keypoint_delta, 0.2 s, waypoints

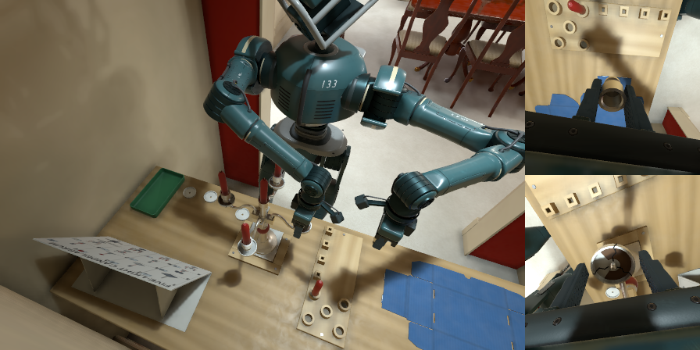R 131 745 432, -4 100 1, -47 -1 -88, 70. L 313 659 340, 0 100 0, 50 0 87, 30. Base. Camera 961, 1 77 64, 100 -1 0

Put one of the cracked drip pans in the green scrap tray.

R500500500490499484509500517 L500500500495500492504500508 B500500500
